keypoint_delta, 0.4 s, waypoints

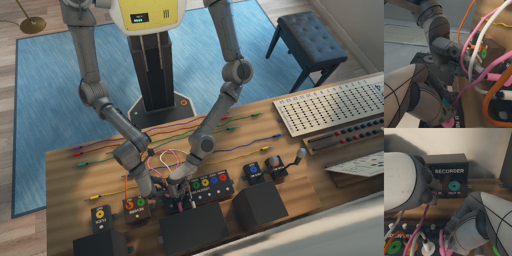R -71 969 220, 60 80 6, 8 2 -100, 0, tips 17 41 135, 18 57 136, 7 47 74, -11 44 66. L -18 921 178, 7 63 -77, 91 27 30, 0, tips 17 -44 134, 27 -54 136, 7 -47 72, -11 -44 64. Base. Camera 1074, 3 88 47, 100 -4 0

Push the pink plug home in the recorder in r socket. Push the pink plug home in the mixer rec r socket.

R501525500498500500498500500t502520493i504479492m500500495r500501496 L505500478501500501501500501t502484494i494514494m500499496r500499497 B500500500
